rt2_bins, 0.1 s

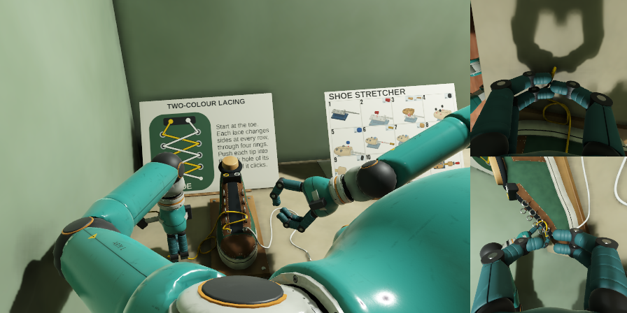R 469 -96 126, 70 51 -50, -42 -27 -87, 13, tips 0 -16 130, 12 14 131, -12 14 131. L 571 117 15, 0 1 -100, 97 -24 0, 0, tips 0 11 129, 12 -4 132, -12 2 129. Base. Camera -125 320 613, 79 -42 -44, -49 -87 -5

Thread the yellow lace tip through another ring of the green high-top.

0 128 128 128 128 128 128 229 128 128 128 128 128 128 128 128 128 130 132 125 128 128 128 255 128 128 128 128 128 128 128 128 128 128 128 128
